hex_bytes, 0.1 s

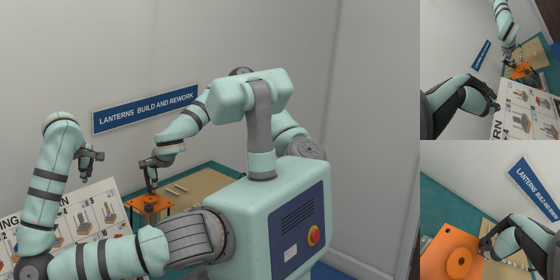R -130 785 1506, 0 100 0, -45 0 89, 11, tips 12 22 105, 12 55 105, 6 37 58. L -264 634 1261, 1 99 17, -5 17 -98, 9, tips 13 -29 105, 18 -50 105, 4 -50 106. Base. Camera 957, 2 39 92, 100 -5 0

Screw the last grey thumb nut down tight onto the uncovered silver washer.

803803801805801AC2FFF80C7FF8048008008008018017E17FC807800800800800E56800800800800800800800800800800800800
